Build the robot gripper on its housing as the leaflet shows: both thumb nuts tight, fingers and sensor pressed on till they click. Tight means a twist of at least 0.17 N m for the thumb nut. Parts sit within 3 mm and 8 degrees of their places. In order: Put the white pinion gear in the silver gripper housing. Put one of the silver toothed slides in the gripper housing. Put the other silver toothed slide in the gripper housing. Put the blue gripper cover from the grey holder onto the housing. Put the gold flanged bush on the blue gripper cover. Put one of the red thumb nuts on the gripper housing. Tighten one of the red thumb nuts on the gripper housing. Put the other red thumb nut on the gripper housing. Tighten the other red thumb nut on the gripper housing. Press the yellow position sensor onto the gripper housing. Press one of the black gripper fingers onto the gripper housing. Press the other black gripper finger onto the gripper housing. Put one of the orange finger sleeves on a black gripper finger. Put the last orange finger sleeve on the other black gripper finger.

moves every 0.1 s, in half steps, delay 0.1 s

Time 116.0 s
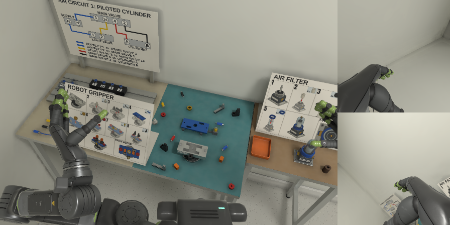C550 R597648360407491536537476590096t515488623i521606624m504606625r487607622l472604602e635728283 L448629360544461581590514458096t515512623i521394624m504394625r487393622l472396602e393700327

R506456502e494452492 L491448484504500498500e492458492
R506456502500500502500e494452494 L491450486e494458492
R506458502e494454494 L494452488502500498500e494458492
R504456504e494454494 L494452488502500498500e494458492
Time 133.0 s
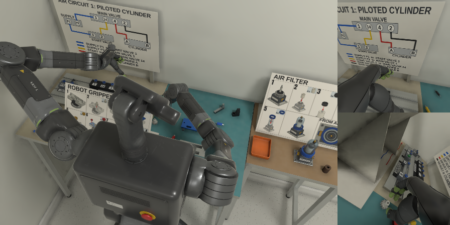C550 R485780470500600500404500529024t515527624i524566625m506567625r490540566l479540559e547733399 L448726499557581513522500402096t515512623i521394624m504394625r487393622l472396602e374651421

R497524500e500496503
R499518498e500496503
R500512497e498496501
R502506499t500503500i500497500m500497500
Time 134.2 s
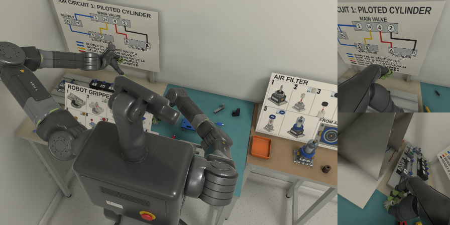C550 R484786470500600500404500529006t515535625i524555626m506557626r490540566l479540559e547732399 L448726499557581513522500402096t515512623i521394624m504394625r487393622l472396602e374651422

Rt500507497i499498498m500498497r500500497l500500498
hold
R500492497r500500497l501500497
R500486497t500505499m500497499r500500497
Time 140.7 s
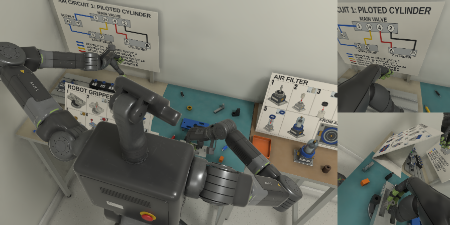C550 R528775423496600505410495542007t515535624i524555625m506558625r490541559l479541553e597733350 L448726499557581513522500402096t515512623i521394624m504394625r487393622l472396602e374651421

Rt500498500i500503500m500503500
Rt500494500i500507500m500506500r500500501l500500501
Rt500495500i500508500r500500504
Rl500499502
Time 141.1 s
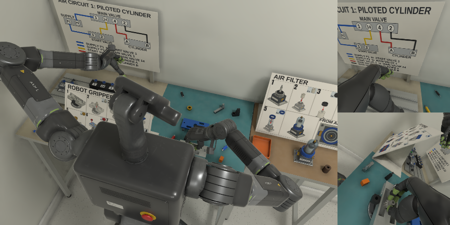C550 R528775423496600505410495542016t515531624i524561625m506563625r490541559l478541553e597733350 L448726498557581513522500402096t515512623i521394624m504394625r487393622l472396602e374651421

Rr500499503l501498503
Rr500499503l500498503
Rr500500502l500498503
Ri499500500r500500502l500500502
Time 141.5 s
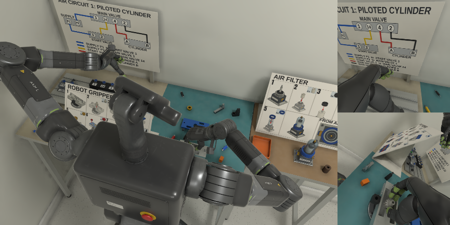C550 R528775423496600505410495542021t515529624i524565625m506565625r490540564l478538558e597733350 L448726498557581513522500402096t515512623i521394624m504394625r487393622l472396602e374651421

R500496497r500500502l501500502
R500494497
R502488499l500500501
R502480499
R500470497
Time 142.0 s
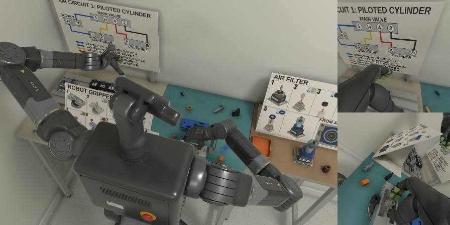C550 R529773423496600505410495542021t515529624i523565625m506565625r491540566l479539559e598732350 L448726498557581513522500402096t515512623i521394624m504394625r487393622l472396602e374651421

R500464497
R500468497
R500476497
R502486499
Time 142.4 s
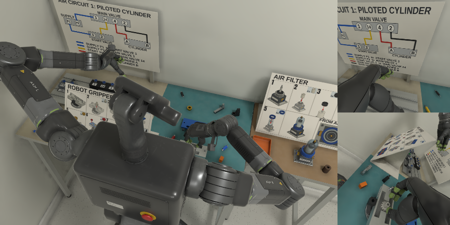C550 R529767423496600505410495542021t515529624i523565625m506565625r491540566l479539559e599730351 L448726499557581513522500402096t515512623i521394624m504394625r487393622l472396602e374651421

R502492499
hold
hold
hold
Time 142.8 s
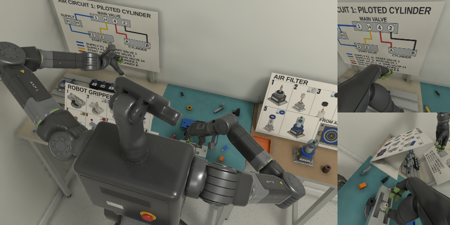C550 R529766423496600505410495542021t515528624i523565625m506565625r491540566l479539559e599730351 L448726499557581513522500402096t515512623i521394624m504394625r487393622l472396602e374651421

Rt500499501i500502501
Rt499490502i499512502m499493494
Rt500476502i497526502m499481477
Rt500466499i493533498m500480461
Rt500470497i493528496m501489464
Rt500481497m501496476
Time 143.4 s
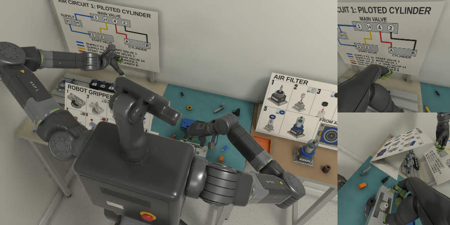C550 R529766423496600505410495542061t515496625i517600625m506544587r491540566l479539559e599730351 L448726499557581513522500402096t515512623i521394624m504394625r487393622l472396602e374651421

hold
Rm500499494
Rm500501496
R500494500500504500500t500505502i499489502
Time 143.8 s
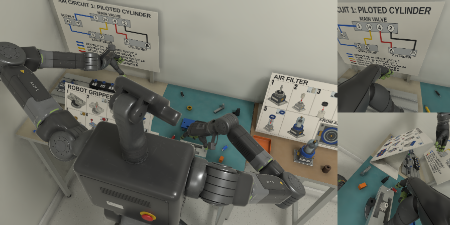C550 R529766423496600505410495542071t515488623i515606624m506543576r491540566l479539559e599730351 L448726499557581513522500402096t515512623i521394624m504394625r487393622l472396602e374651421

R502486503498510501500t500511502i499484502
R514478515497522502500t500516501i500485501
R530472533492536503500t500511500i500489500
R544474552491550504500i500489500
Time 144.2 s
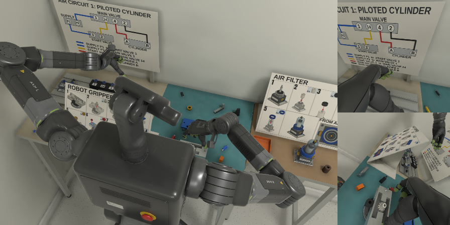C550 R531762426496600503417495555049t515502626i515588626m506544574r491540566l479539559e599729352 L448725498557581513522500402096t515512623i521394624m504394625r487393622l472396602e374651421

R555478566490560507500i500489500
R561486572490564510500t500502498i500489500
R562492573491564512500t500508500i500488500
R562498573493566510500t500512500i500489500
